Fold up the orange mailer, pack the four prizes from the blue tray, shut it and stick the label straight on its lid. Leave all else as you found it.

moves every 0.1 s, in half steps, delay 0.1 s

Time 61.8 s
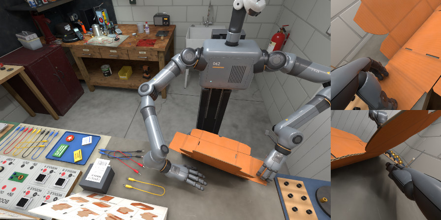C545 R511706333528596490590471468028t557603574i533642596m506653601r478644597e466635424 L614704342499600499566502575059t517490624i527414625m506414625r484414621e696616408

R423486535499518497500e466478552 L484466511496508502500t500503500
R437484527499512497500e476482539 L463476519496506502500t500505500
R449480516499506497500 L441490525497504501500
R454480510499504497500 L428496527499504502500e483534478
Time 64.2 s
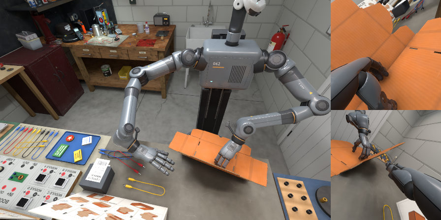C545 R478685343530594484583466456028t557603574i533642596m506653601r478644597e454622441 L565704358497600496573505569062t516493624i527414625m506414625r484414621e673641392

hold
Rt505498502i500498503m500499501
Rt520479513i499490511m500492507r500497503
Rt520450532i497479520m500478517r501489510 Lt504500501
Rt496422544i497471522m500470518r502480516
Rt453409538i498478514m500464515r503474517
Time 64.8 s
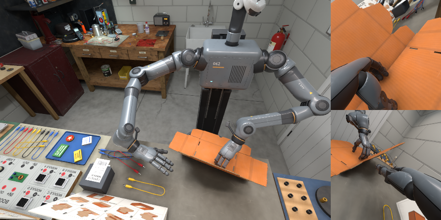C545 R478685343530594484583466456044t578573594i532629611m506638614r479637604e454622441 L565704357497600496573505569062t516493624i527414625m506414625r484414621e673641392

Rt446430520i498483509r502480512
Rt456459503m500486503r502483507
Rt480482497r501490504
Rt490493497 Lt504501500
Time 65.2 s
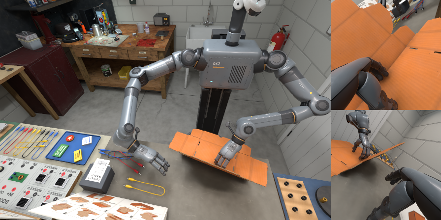C545 R478685343530594484583466456096t524491624i529607623m506608624r482611620e454622441 L566704357497600496573505569062t516493624i527414625m506414625r484414621e673641391

Rt496497499 L508514510
L509494520
Rt499500500 L484486530498490503500
L449488535498478503500t500501500
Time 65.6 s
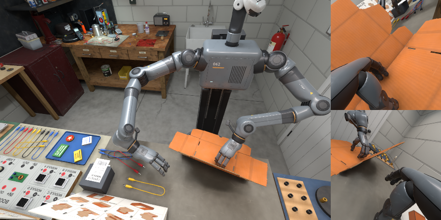C545 R478685343530594484583466456096t518487622i529606623m506607624r482607621e454622441 L566703360496600496572505570062t520493624i527414625m506414625r484414621e674641393

R499500502 L424498541500472500500t497500500e421562492
L416502538501470498500e403558491
L416502538501470498500e397554496
L419504538501470498500e393548503
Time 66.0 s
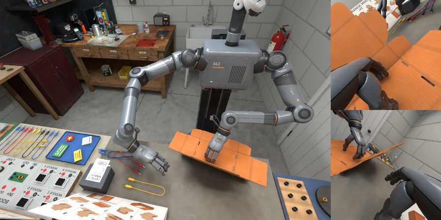C545 R478685343530594484583466456096t517487622i529606623m506607624r482607621e454622441 L550703368497600497555505583062t518493624i527414625m506414625r484414621e659653392

L436506520501478498500
R503500499t500504501i500497501m500499500r500499500 L464506490
R507500492t500505502i500496501r500496500 L486506466500494500500
R512498479499496497500r500498500 L495504455500488500500
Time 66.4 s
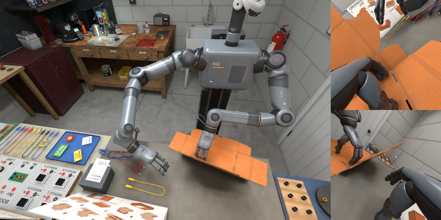C545 R478685343530594484583466456096t517488622i529605624m506607624r482607621e454622441 L539704370499600497544503590062t517493624i527414625m506414625r484414621e642660392

R515496472498494496500t500505501i500495500m500495500r500495500 L497502451500484500500
R514498469498496496500i500496500m500494500r500495500 L496500449500482500500m500499500
R513498471498496496500t500505500i499494500 L496500449499480502500e479494492
R514496473498496496500t500505500m500494500r500495500 L495500450497480501500e477492491
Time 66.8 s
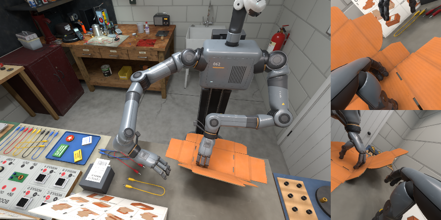C545 R481685337533593483583463459089t517495624i528598624m506602624r483600621e457625436 L538704359499600497532503595062t517493624i527414625m506414625r484414621e638659391

R515496472498496496500t500505500i499494500m500495500r500495500 L497500451500482500500
R516496470498494496500t499505500i500495500m500494500r500495500 L497500451500482500500
R511498478499496497500t499504500i499494500m500495500r500495500 L509494470500486500500
Rt500505500i500495500m500495500r500495500 L524482503
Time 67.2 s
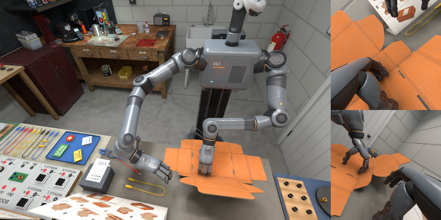C545 R484684330537591483584459463076t517501624i528592625m506595624r483595621e460628428 L537704349499600497519503598062t517493624i527414625m506414625r484414621e632658390

Rt500505500i500496500m500495500r500495500 L542482519497508501500
R502498501t500504500i500497500m500495500r500495500 L552490515497524501500
Rt500504500i500497500m500495500r500495500 L559500507499532502500e584482500
Rt500504500i500497500m500495500r500495500 L559504503499534502500e588474502
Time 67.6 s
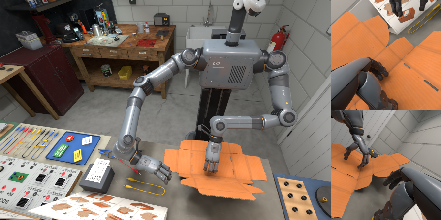C545 R484684330537591484584459463065t517506624i527587624m506589624r484589621e461628427 L546701351499600496528505596062t517493624i527414625m506414625r484414621e642658390

R501500498t500504500i500497500m500495500r500495500 L559504503499534502500e586470508
Rt500504500i500497500m500499500r500495500 L556502504499534502500
Rt501514499i499491500m500496500 L556502504497534501500
Rt500501500i500499500m500499500 L559502503497534501500
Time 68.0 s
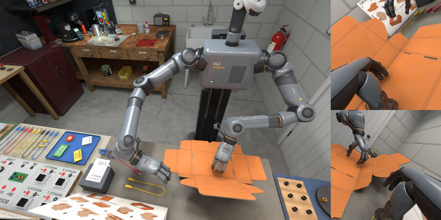C545 R484684330537591484584459463056t517511624i527583624m506585624r484582621e461628427 L559702352496600495552507585062t517493624i527414625m506414625r484414621e661652392

Rt500512499i499492500m500494500 L544502501500526500500
Rt499496500i500502500m500498500 L519500500
hold
R497502501
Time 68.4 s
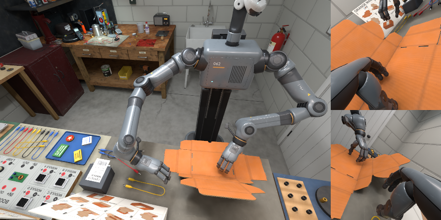C545 R485683330537591484584460463045t517518623i526578625m506581624r484582621e461628427 L566702352496600494564507576062t517493624i527414625m506414625r484414621e672645394

hold
hold
R502498501
R502498504
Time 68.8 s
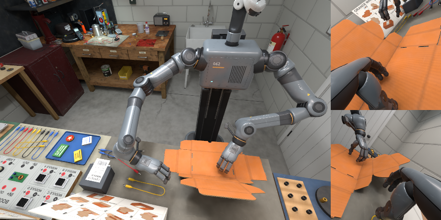C545 R484684330537591484584460463051t516513623i527581625m506581624r484581621e461628427 L566702352496600495564507577062t517493624i527414625m506414625r484414621e672645394

R501498503
hold
hold
hold
R505518499498496499500t500501500r500498500 L493500503500498500500
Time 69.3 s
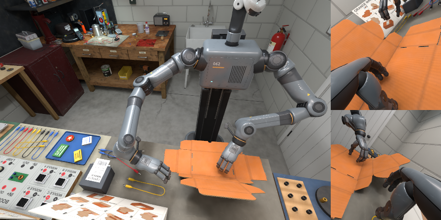C545 R484683330537591484583460463051t516513623i527581625m506581624r484581621e461628427 L566702352496600495564507577062t517493624i527414625m506414625r484414621e672645394

R512534496499492497500t501506500i500497500m500498500r500496500e518512478 L486502508500496500500
R515542495499492497500t500502500i500498500r500498500 L483502509500496500500
R513540494499492497500t500504500i500498500r500495500 L481502508500496500500
R514540497499492497500t501515498i499491499m500495499 L480502509500496500500
